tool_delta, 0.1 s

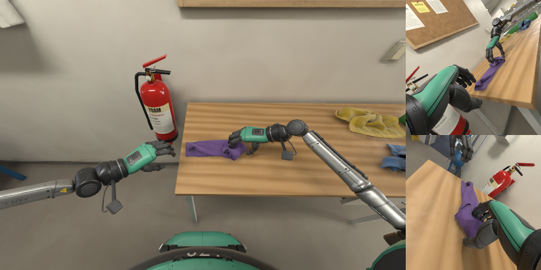R 157 473 333, -21 97 9, -92 -22 33, 63, tips 15 8 124, 21 86 125, 4 87 125, -12 84 121, -28 85 109. L -130 431 255, 47 79 38, -61 61 -51, 44, tips 15 -18 124, 21 -77 125, 4 -76 125, -12 -77 121, -27 -78 109. Base. Head 0 43. Camera 1317, 0 75 66, 100 0 0

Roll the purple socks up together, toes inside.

R500503502497500500476t501519499i500490500m500494500r500497500l500498500 L500500500500500500501t500500501m500500500r500500500l500500500 B500500500
